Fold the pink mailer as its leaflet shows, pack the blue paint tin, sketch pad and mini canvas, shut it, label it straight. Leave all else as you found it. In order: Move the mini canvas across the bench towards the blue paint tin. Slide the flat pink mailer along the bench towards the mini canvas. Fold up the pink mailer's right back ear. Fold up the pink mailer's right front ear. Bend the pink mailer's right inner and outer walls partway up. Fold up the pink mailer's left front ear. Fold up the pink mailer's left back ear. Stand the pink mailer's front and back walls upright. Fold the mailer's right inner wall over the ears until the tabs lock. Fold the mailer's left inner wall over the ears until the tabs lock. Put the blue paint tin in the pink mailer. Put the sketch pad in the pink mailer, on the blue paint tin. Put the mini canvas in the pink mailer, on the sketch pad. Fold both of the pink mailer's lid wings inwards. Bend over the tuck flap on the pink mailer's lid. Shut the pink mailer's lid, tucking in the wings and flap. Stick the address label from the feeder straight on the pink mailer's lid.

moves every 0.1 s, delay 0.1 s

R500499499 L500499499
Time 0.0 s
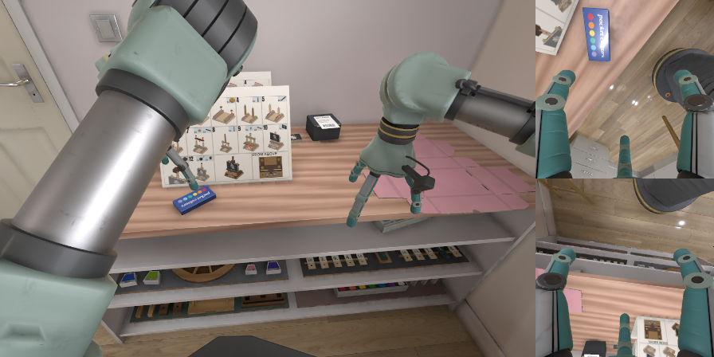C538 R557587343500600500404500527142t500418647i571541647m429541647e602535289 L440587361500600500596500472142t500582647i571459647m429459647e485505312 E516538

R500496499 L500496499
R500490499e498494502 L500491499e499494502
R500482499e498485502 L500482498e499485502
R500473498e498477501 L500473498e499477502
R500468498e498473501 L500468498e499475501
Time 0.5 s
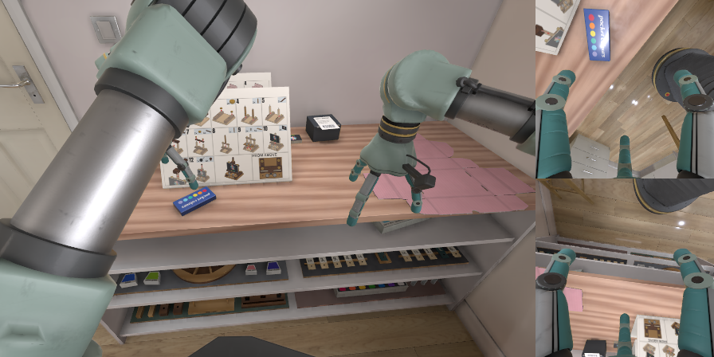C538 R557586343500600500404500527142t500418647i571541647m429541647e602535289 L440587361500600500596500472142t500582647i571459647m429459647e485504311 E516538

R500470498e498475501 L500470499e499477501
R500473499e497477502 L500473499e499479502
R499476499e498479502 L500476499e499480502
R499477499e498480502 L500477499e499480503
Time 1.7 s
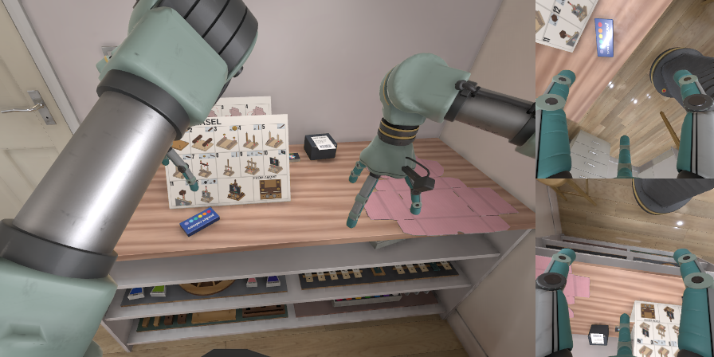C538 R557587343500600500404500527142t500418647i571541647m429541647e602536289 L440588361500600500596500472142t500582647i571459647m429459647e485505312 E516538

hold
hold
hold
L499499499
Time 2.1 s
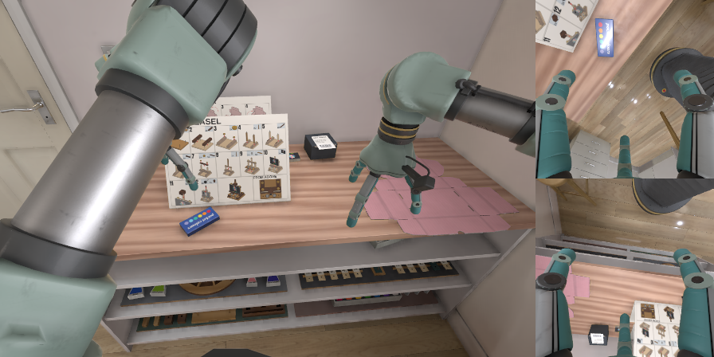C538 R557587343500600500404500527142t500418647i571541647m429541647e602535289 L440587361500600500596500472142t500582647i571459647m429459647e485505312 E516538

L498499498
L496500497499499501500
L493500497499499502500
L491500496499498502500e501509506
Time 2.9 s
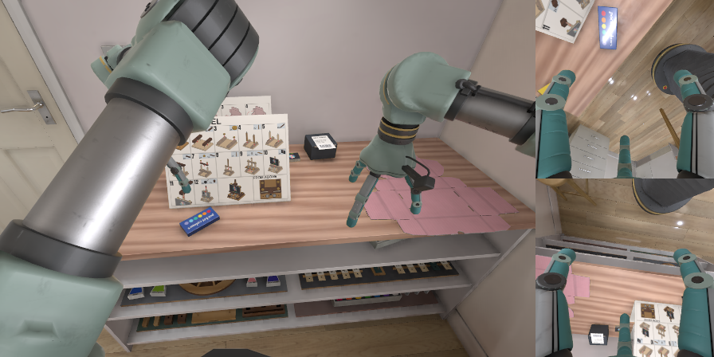C538 R557587343500600500404500527142t500418647i571541647m429541647e602535289 L435588360496600497597503475142t500582647i571459647m429459647e485507313 E516538

L484501493497497504500e500513508
L482501492497497505500e500515509
L481500492497497505500e500516509
L480500492497497506500e500518509
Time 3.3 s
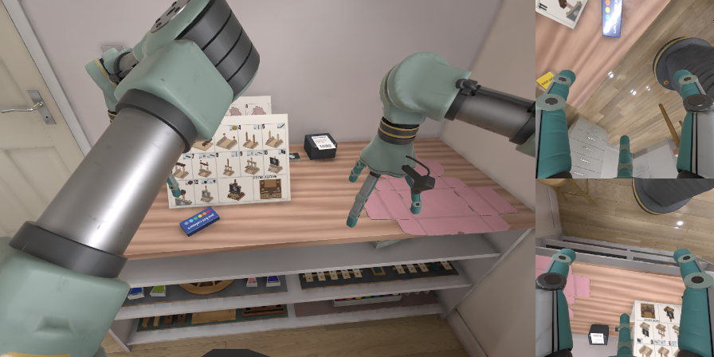C538 R557587343500600500404500527142t500418647i571541647m429541647e602535289 L429589358491599493597507478142t500582647i571459647m429459647e485511316 E516538

L479500491496496506500e500519509
L478499490496496507500e500521510
L477498490496496508500e500522510
L477497489496497508500e500523510
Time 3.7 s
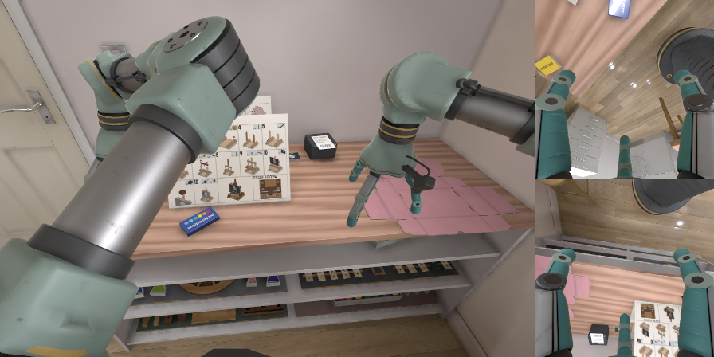C538 R557587343500600500404500527142t500418647i571541647m429541647e602535289 L421589355484598488597514482142t500582647i571459647m429459647e485517319 E516538

L477496489495497509500e500524510
L476494488495496509500e499525510
L477493488495496510500e500527509
L477492488495496510500e499529509
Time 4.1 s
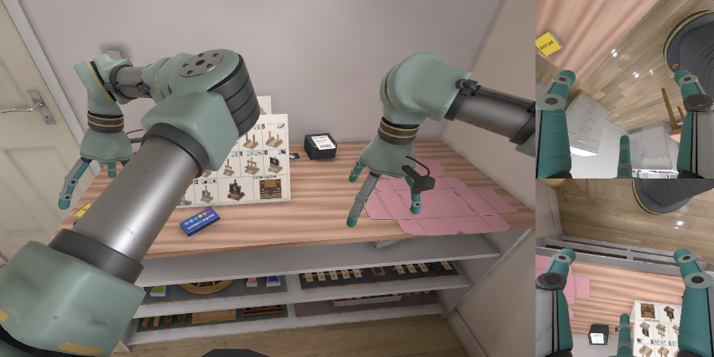C538 R557587343500600500404500527142t500418647i571541647m429541647e602535289 L412588351474595481596524485142t500582647i571459647m429459647e486525322 E516538

L479491488495497511500e500530508
L480489488494497511500e500530507
L481488488494497512500e499531507
L482486488494497513500e500534506
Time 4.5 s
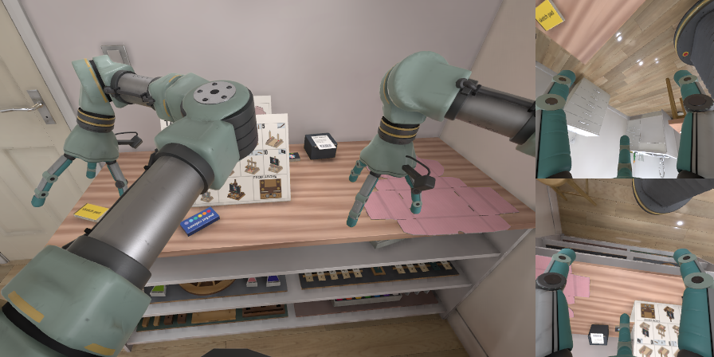C538 R557587343500600500404500527142t500418647i571541647m429541647e602535289 L404585347463589474593535487142t500582647i571459647m429459647e486534324 E516538

L485485489494498513500e500535505
L488483490494498514500e501535503
L490482491493499514500e499536503
L493482492493499515500e498537502
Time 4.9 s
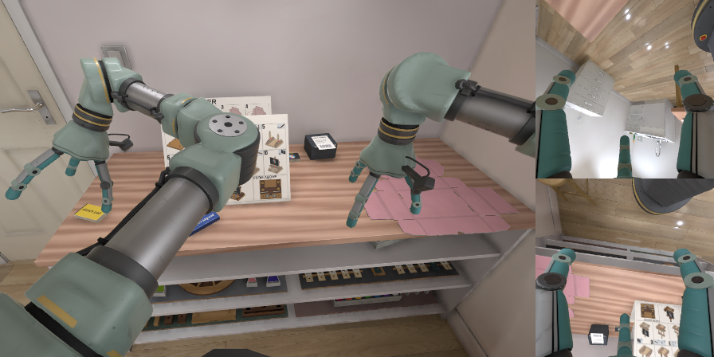C538 R557587343500600500404500527142t500418647i571541647m429541647e602535289 L399580343450579466586549487142t500582647i571459647m429459647e486546326 E516538

L496481494493500515500e499537500
L500482495493500516500e499541498
L504481496492501516500e498540497
L508482497491501516500e498541495
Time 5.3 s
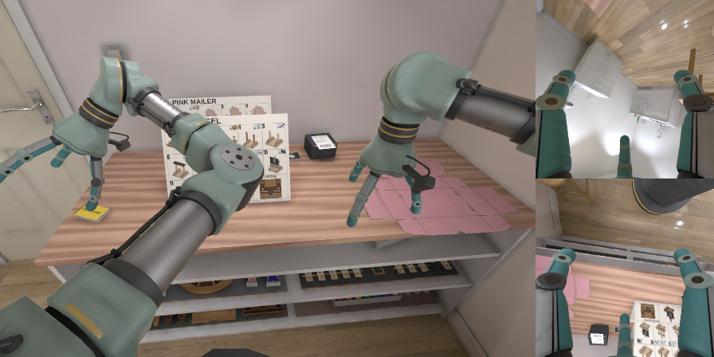C538 R557587343500600500404500527142t500418647i571541647m429541647e602535289 L397573341436565460575563482142t500582647i571459647m429459647e486560326 E516538

L512483499491502516500e498541493
L517485501491503517500e498542491
L521487502491503517500e498543488
L525490503491504518500e498543486
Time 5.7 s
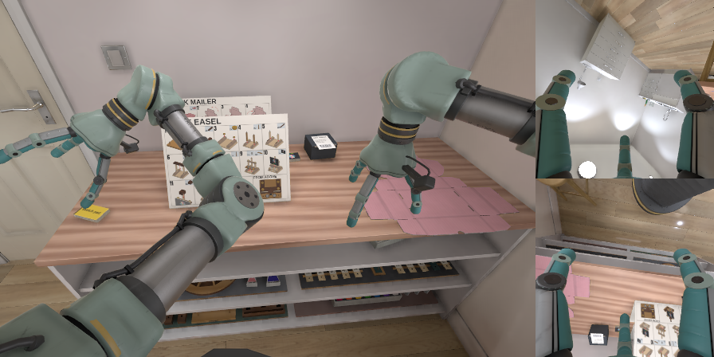C538 R557587343500600500404500527142t500418647i571541647m429541647e602535289 L401566341423546455560575472142t500582647i571459647m429459647e486575324 E516538

L529492503490505518500e497542485
L533495503490506518500e497542482
L537498503490506518500e495542480
L538501502489506519500e493542479
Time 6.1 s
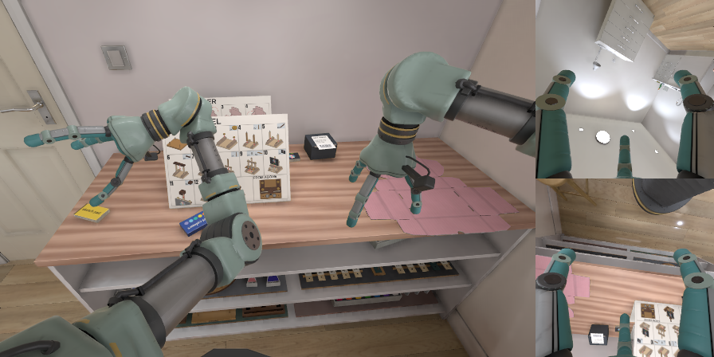C538 R557587343500600500404500527142t500418647i571541647m429541647e602535289 L412564343413522457540582459142t500582647i571459647m429459647e485591318 E516538

L538503500489506520500e489541478
L536502498488505522500e483540479
L532498496489503525500e474537481
L527493493489500529500e462535484
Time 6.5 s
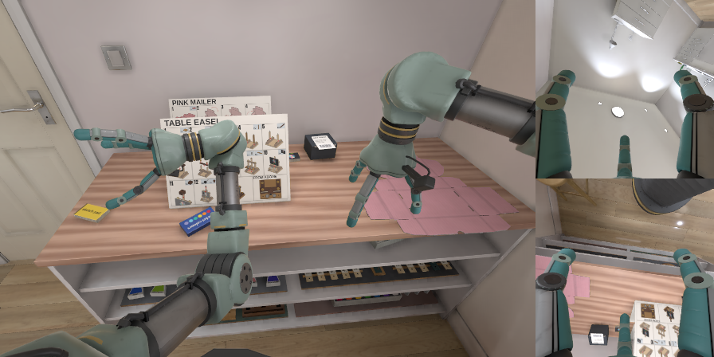C538 R557587343500600500404500527142t500418647i571541647m429541647e602535289 L426564344408492462515582445142t500582647i571459647m429459647e481607309 E516538

L521487491489497533500e448530488
L516482490490495536500e438524491
L512481490492492538500e432516494
L512483490493491538500e430509495
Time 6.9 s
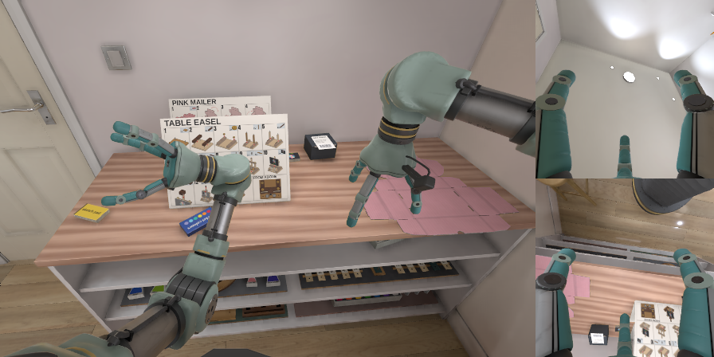C538 R557587343500600500404500527142t500418647i571541647m429541647e602535289 L434558342421451464485574434142t500582647i571459647m429459647e464619304 E516538

L513488490494491537500e430503494
L515494491494491537500e430499492
L513501491494492537500e430495488
L508508493492494536500e429491484
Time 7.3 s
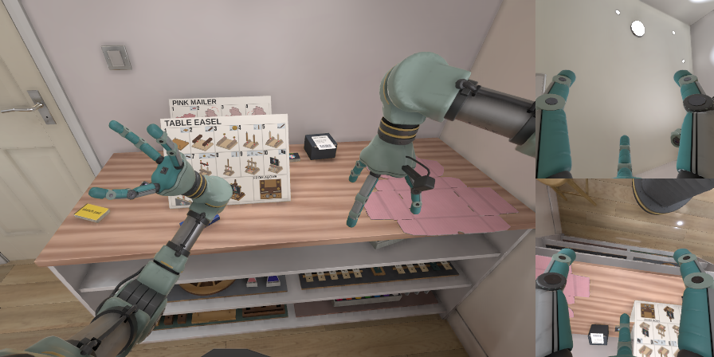C538 R557587343500600500404500527142t500418647i571541647m429541647e602535289 L440554339456419462462555426142t500582647i571459647m429459647e438621301 E516538

L500511496489498534500
L489511500484502532500
L478507505477507528500e429482463
L471501511472512523500e434480459
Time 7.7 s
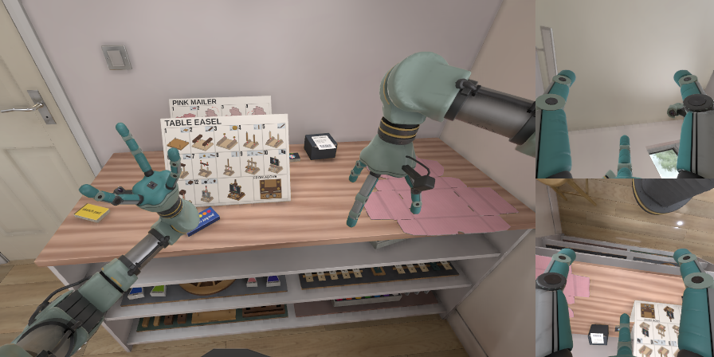C538 R557587343500600500404500527142t500418647i571541647m429541647e602535289 L440558339495403476446523419142t500582647i571459647m429459647e412618293 E516538

L471495516468515517500e443478459
L476492518467517513500e451476463
L484492519467518510500e458473466
L493495518466519509500e463471470
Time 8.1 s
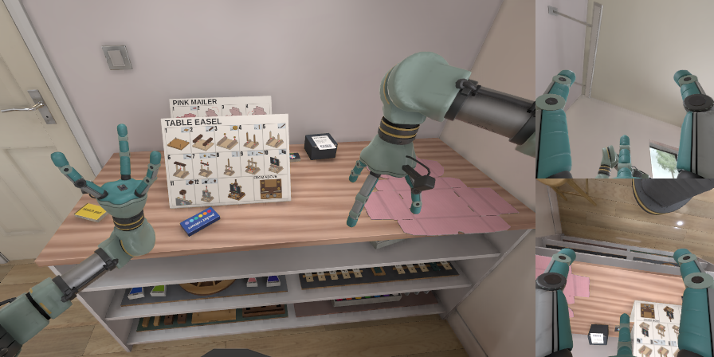C538 R557587343500600500404500527142t500418647i571541647m429541647e603536289 L431556346515402514431479431142t500582647i571459647m429459647e389609278 E516538

L503498517466519509500e466468474
L513503514465520510500e469465478
L522508512464520510500e473462483
L530514509463521510500e476460488
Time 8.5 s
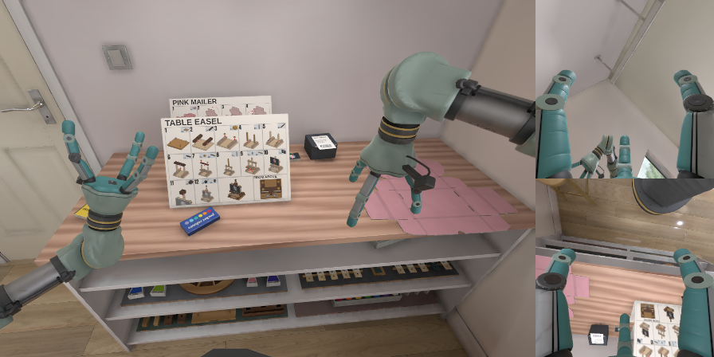C538 R557587343500600500404500527142t500418647i571541647m429541647e603536289 L433557353534419547422448466142t500582647i571459647m429459647e376597268 E516538

L536521507461520509500e481461494
L538529507457520506500e485462500
L533534509455517501500e490468505
L522533513458511495500e496478510
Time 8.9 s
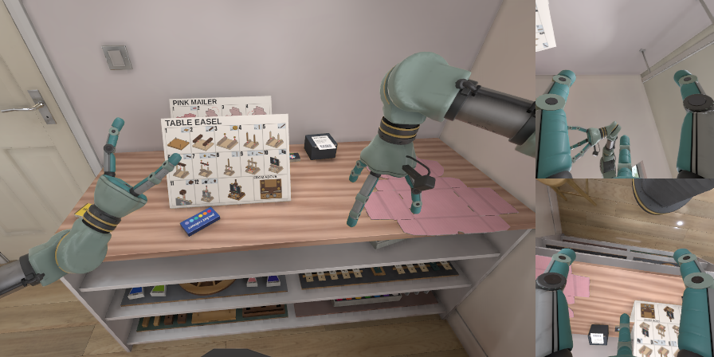C538 R557587343500600500404500527142t500418647i571541647m429541647e603536289 L446567358555453569425436516142t500582647i571459647m429459647e368584264 E516538

L510529517465505490500e500490512
L502523520471500488500e503498513
L498520522475498486500e505503513
L497518522476497486500e506506513
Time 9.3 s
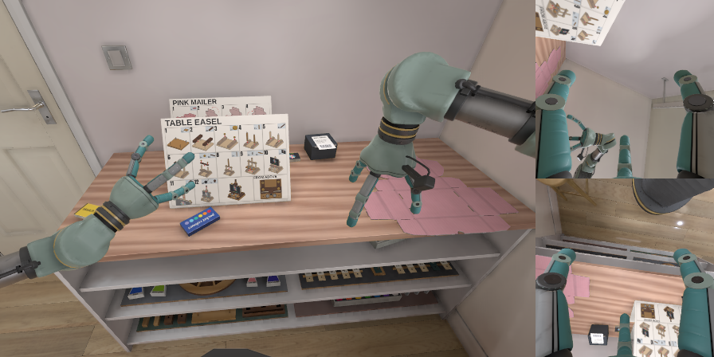C538 R557587343500600500404500527142t500418647i571541647m429541647e603536289 L450578365556478580420459545142t500582647i571459647m429459647e368578268 E516538

L498518521477497485500
L500518519478497486500
L503518517479498486500
L506517515479499486500
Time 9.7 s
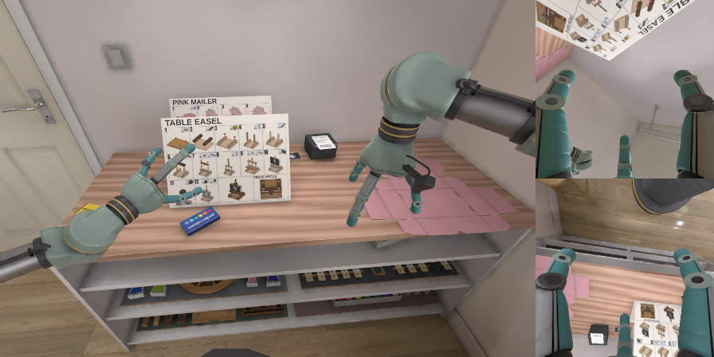C538 R557586343500600500404500527142t500418647i571541647m429541647e603535289 L449586373550492586414488549142t500582647i571459647m429459647e370580272 E516538

L509517513479500486500e508505515
L511515510479501486500e509505515
L513514508480501487500e509504516
L516512506480502487500e508500517
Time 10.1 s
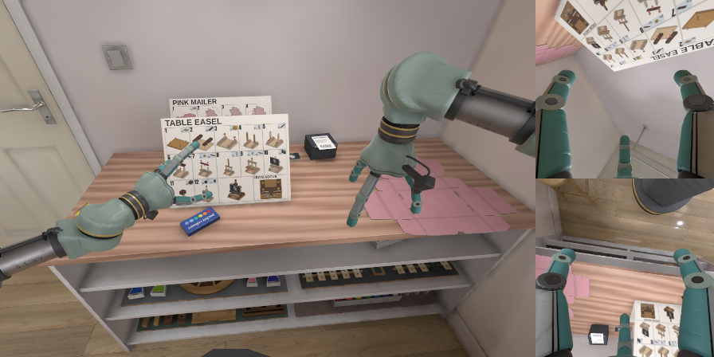C538 R557587343500600500404500527142t500418647i571541647m429541647e603536289 L452593378550506586414517549142t500582647i571459647m429459647e372581277 E516538

L518510505481502487500e509500518
L519507504481503487500e509498518
L520506503482504487500
L521503501483504487500
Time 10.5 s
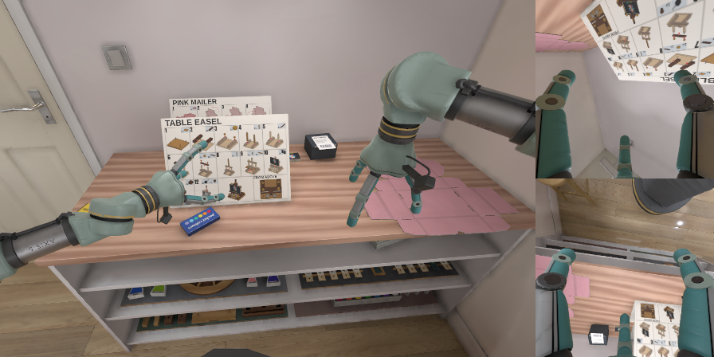C538 R557587343500600500404500527142t500418647i571541647m429541647e603536289 L458597380555517582421542544142t500582647i571459647m429459647e375581283 E516538

L521501500483504487500e509496517
L521499499483504488500e509495517
L520497498484504489500
L519496498485503490500
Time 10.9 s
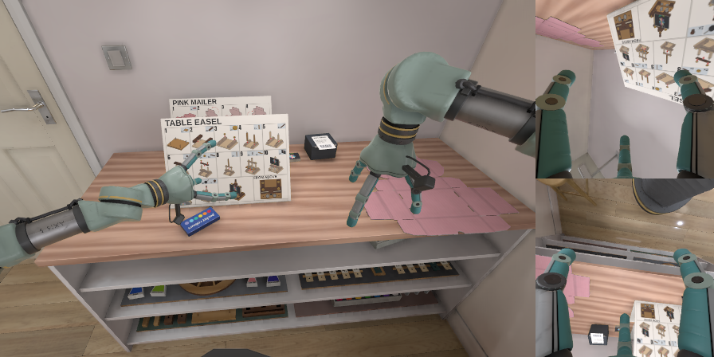C538 R557587343500600500404500527142t500418647i571541647m429541647e603536289 L466598381562524575431562537142t500582647i571459647m429459647e378580288 E516538

L517496498485503491500
L515496497485502493500e507491514
L512497495485502495500e506491512
L509500493485501498500
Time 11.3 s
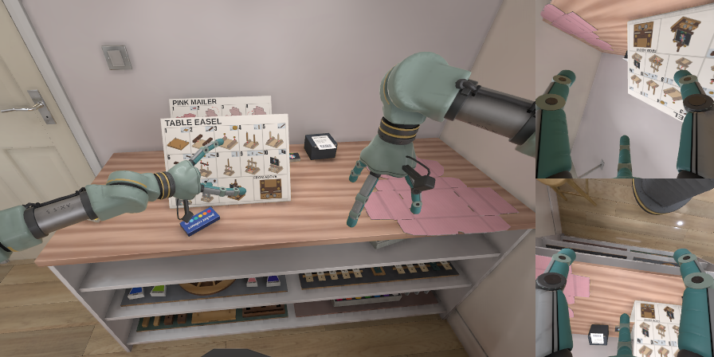C538 R557587343500600500404500527142t500418647i571541647m429541647e603536289 L472597380567531567440575526142t500582647i571459647m429459647e379576293 E516538

L505503491485501502500
L501506488485501506500
L496509483484502510500
L491512479485502513500
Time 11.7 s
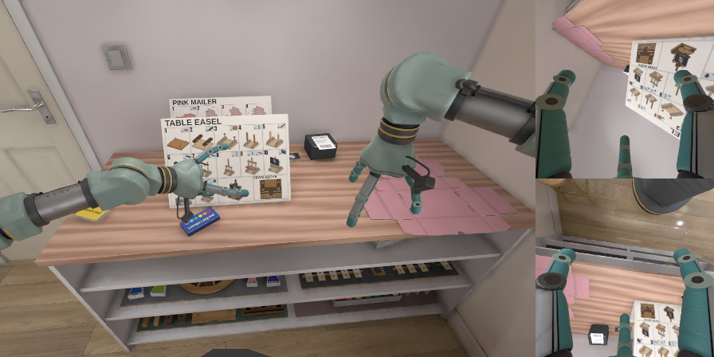C538 R557587343500600500404500527142t500418647i571541647m429541647e603536289 L473600377567545559438577512142t500582647i571459647m429459647e380572296 E516538

L487513476486503515500
L484513475487504516500
L482512474488504517500
L481510474490505516500
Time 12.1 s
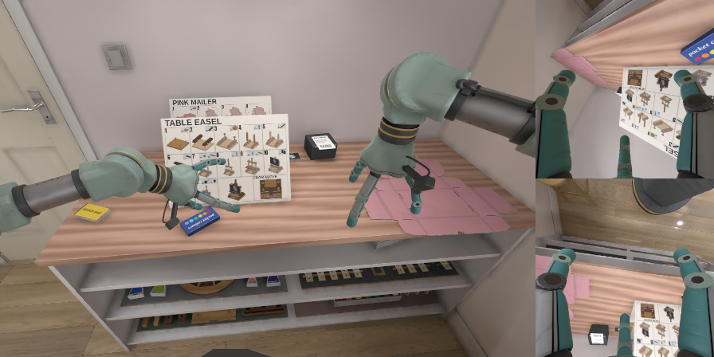C538 R557587343500600500404500527142t500418647i571541647m429541647e603536289 L468606369559566547425566502142t500582647i571459647m429459647e379567296 E516538

L480509474491505516500
L479507475491506515500
L479506475491505515500
L480505475492506514500
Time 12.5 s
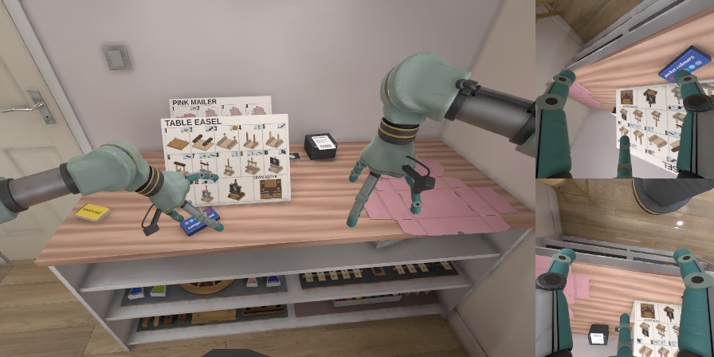C538 R557587343500600500404500527142t500418647i571541647m429541647e603536289 L460610360547581535413550500142t500582647i571459647m429459647e378563294 E516538

L480503475492506514500
L479502476493506513500
L479501477493506513500
L480500478494507512500
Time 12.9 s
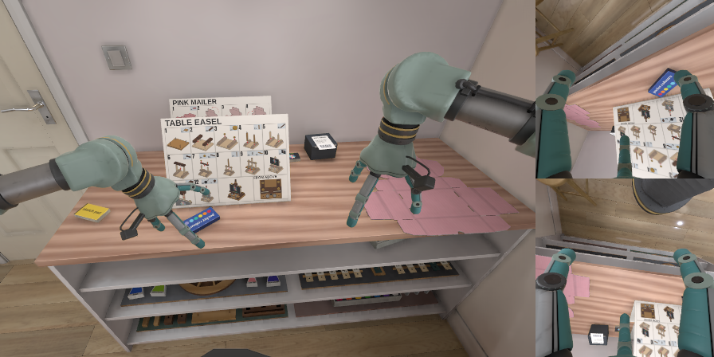C538 R557587343500600500404500527142t500418647i571541647m429541647e603536289 L452612351535591524406535503142t500582647i571459647m429459647e376561293 E516538

L482499479494507511500
L482498481494506510500
L483498481494506510500
L483497483495506509500
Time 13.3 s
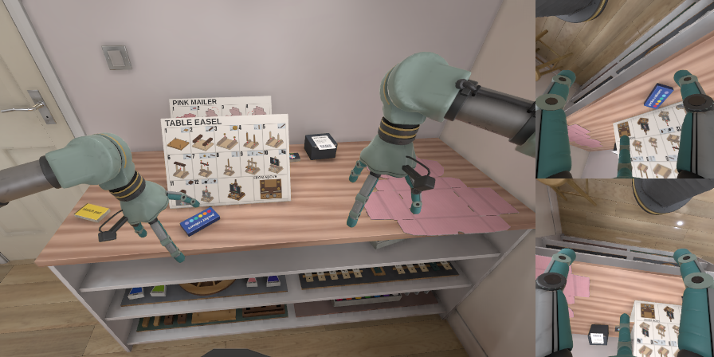C538 R557587343500600500404500527142t500418647i571541647m429541647e603536289 L445612344524596515403523508142t500582647i571459647m429459647e375559292 E516538

L484496483495506509500
L485496485496506508500
L486496486496506508500
L487496487497506507500
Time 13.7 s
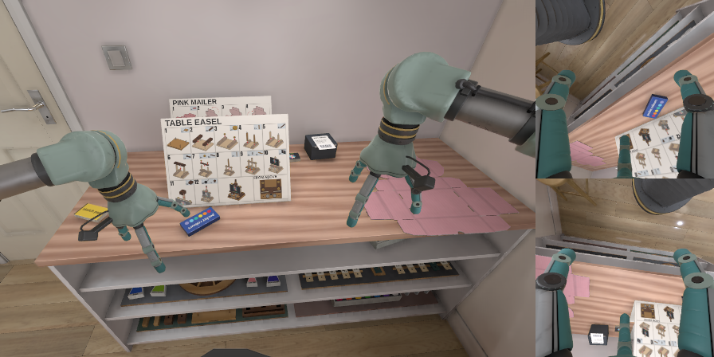C538 R557587343500600500404500527142t500418647i571541647m429541647e603536289 L438611338514599508402513515142t500582647i571459647m429459647e374557290 E516538

L488496488497505506500
L490496489497505505500
L491496491497504505500
L492496491498504505500
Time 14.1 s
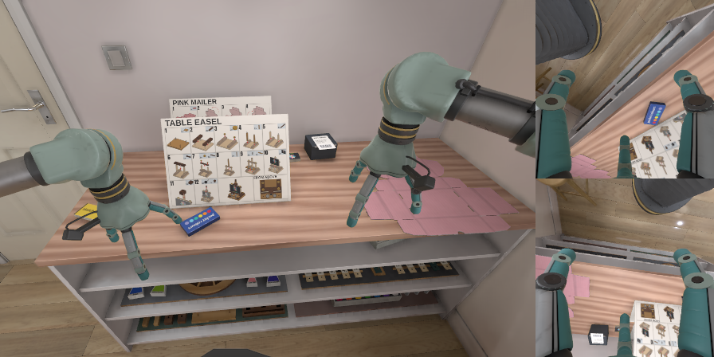C538 R557587343500600500404500527142t500418647i571541647m429541647e603536289 L434611334507600503402506521142t500582647i571459647m429459647e374556289 E516538

L492496492498503504500
L493496493499503503500
L495496495499503503500
L496497495499502503500
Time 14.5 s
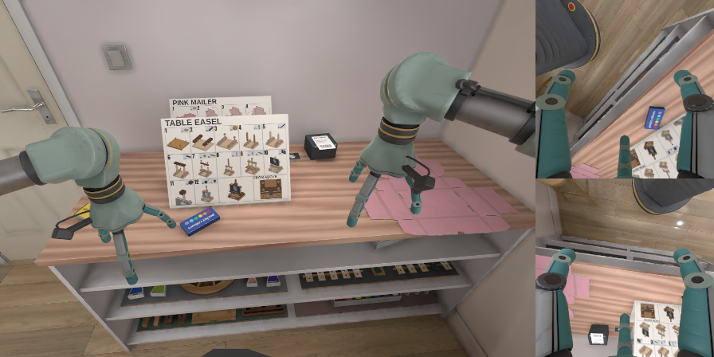C538 R557587343500600500404500527142t500418647i571541647m429541647e603536289 L430610332503600501403502525142t500582647i571459647m429459647e373556288 E516538

L497498496499502502500
L498498497
hold
L500498498
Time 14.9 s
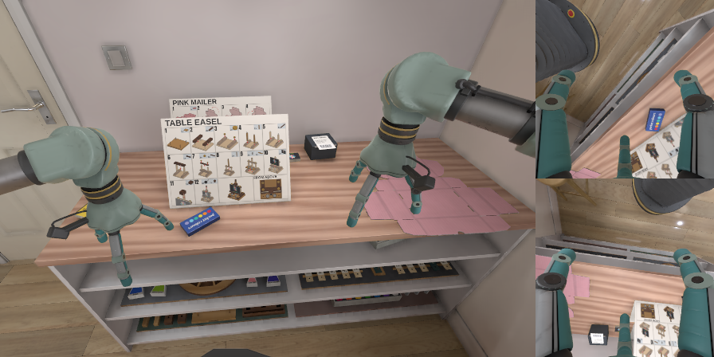C538 R557587343500600500404500527142t500418647i571541647m429541647e603536289 L429609331500600500404501527142t500582647i571459647m429459647e373555288 E516538

L500498498500500501500
hold
hold
hold
hold
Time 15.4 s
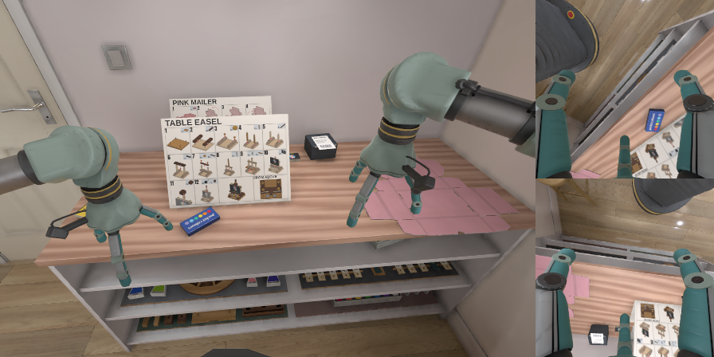C538 R557587343500600500404500527142t500418647i571541647m429541647e603536289 L429609330500600500404500527142t500582647i571459647m429459647e373555288 E516538

hold
L502498498
L502497498
hold
L501498498
hold
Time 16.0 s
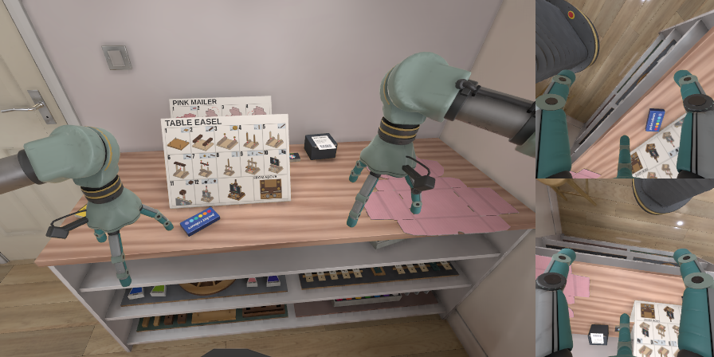C538 R557587343500600500404500527142t500418647i571541647m429541647e603536289 L429609330500600500404500527142t500582647i571459647m429459647e373555289 E516538

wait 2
B504499504
B510497510
B519494519
B527492527
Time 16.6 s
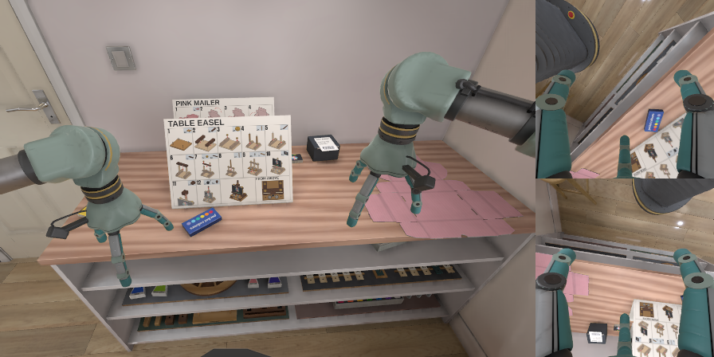C538 R558586343500600500404500527142t500418647i571541647m429541647e603536289 L430609331500600500404500527142t500582647i571459647m429459647e374555290 E516538

B536491535
B542489541
B547488546
B551487551
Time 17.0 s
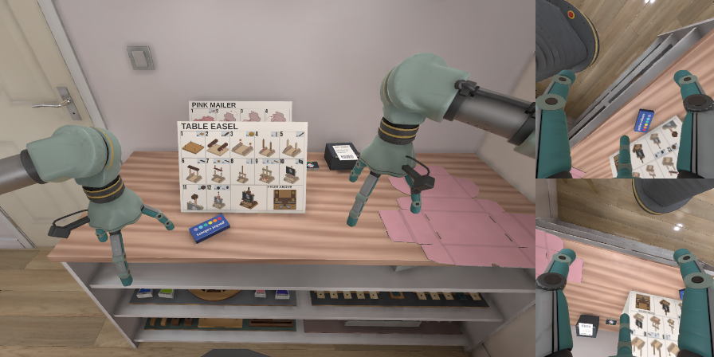C538 R558587344500600500404500527142t500418647i571541647m429541647e602536286 L430609331500600499404500527142t500582647i571459647m429459647e373555290 E516538

B554486554
B556486556
B556486555
B555486554
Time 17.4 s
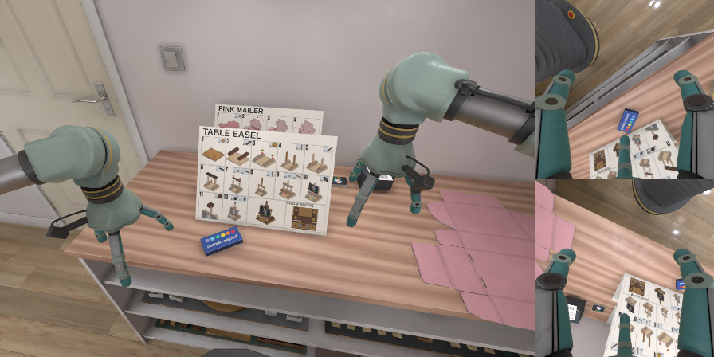C538 R557587343500600500404500527142t500418647i571541647m429541647e602536285 L429609330500600500404500527142t500582647i571459647m429459647e373555289 E516538

B552486552
B549488548
B544489543
B537490537
